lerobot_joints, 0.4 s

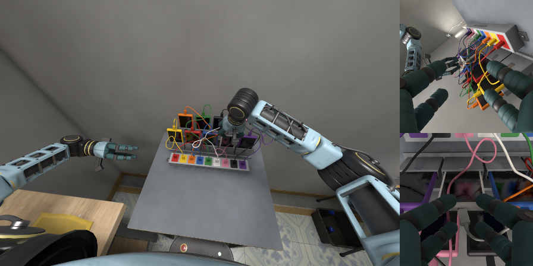R joints 66 25 -65 99 52 -97 -28, 534 -68 188, 34 0 -94, -1 100 0, 20, tips 18 -18 131, 19 18 131, -19 18 131, -19 -18 131. L joints 10 76 -34 78 160 -82 -152, 404 332 150, 11 -97 -21, 58 24 -78, 42, tips 19 29 131, 19 -29 131, -19 -30 131, -19 29 131. Torso joints 745. Base. Camera 131 12 623, 66 8 -75, 13 -99 0
{"right_j1.pos": 66.4, "right_j2.pos": 25.2, "right_j3.pos": -65.4, "right_j4.pos": 98.7, "right_j5.pos": 52.0, "right_j6.pos": -97.0, "right_j7.pos": -28.3, "right_grip.pos": 18, "right_thumb_x.pos": 18.4, "right_thumb_y.pos": -18.1, "right_thumb_z.pos": 131.1, "right_index_x.pos": 18.6, "right_index_y.pos": 18.1, "right_index_z.pos": 131.1, "right_middle_x.pos": -18.6, "right_middle_y.pos": 17.8, "right_middle_z.pos": 130.7, "right_ring_x.pos": -18.6, "right_ring_y.pos": -18.4, "right_ring_z.pos": 131.2, "left_j1.pos": 10.0, "left_j2.pos": 75.7, "left_j3.pos": -34.3, "left_j4.pos": 78.0, "left_j5.pos": 160.0, "left_j6.pos": -82.4, "left_j7.pos": -152.1, "left_grip.pos": 38, "left_thumb_x.pos": 19.0, "left_thumb_y.pos": 29.3, "left_thumb_z.pos": 131.1, "left_index_x.pos": 18.6, "left_index_y.pos": -29.3, "left_index_z.pos": 131.1, "left_middle_x.pos": -18.6, "left_middle_y.pos": -29.6, "left_middle_z.pos": 131.2, "left_ring_x.pos": -18.6, "left_ring_y.pos": 29.3, "left_ring_z.pos": 131.0, "t1.pos": 744.9, "forward.pos": 0.0, "left.pos": 0.0, "turn_left.pos": 0.0}

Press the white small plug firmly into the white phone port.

{"right_j1.pos": 66.4, "right_j2.pos": 25.2, "right_j3.pos": -65.5, "right_j4.pos": 98.7, "right_j5.pos": 51.9, "right_j6.pos": -96.9, "right_j7.pos": -28.4, "right_grip.pos": 13, "right_thumb_x.pos": 18.4, "right_thumb_y.pos": -15.1, "right_thumb_z.pos": 131.1, "right_index_x.pos": 18.6, "right_index_y.pos": 15.1, "right_index_z.pos": 131.1, "right_middle_x.pos": -18.6, "right_middle_y.pos": -2.2, "right_middle_z.pos": 123.7, "right_ring_x.pos": -18.6, "right_ring_y.pos": 3.9, "right_ring_z.pos": 122.5, "left_j1.pos": 10.1, "left_j2.pos": 75.6, "left_j3.pos": -34.3, "left_j4.pos": 77.9, "left_j5.pos": 159.9, "left_j6.pos": -82.4, "left_j7.pos": -152.1, "left_grip.pos": 38, "left_thumb_x.pos": 19.0, "left_thumb_y.pos": 29.5, "left_thumb_z.pos": 131.2, "left_index_x.pos": 18.6, "left_index_y.pos": -29.5, "left_index_z.pos": 131.2, "left_middle_x.pos": -18.6, "left_middle_y.pos": -29.7, "left_middle_z.pos": 131.1, "left_ring_x.pos": -18.6, "left_ring_y.pos": 29.8, "left_ring_z.pos": 130.9, "t1.pos": 744.9, "forward.pos": 0.0, "left.pos": 0.0, "turn_left.pos": 0.0}
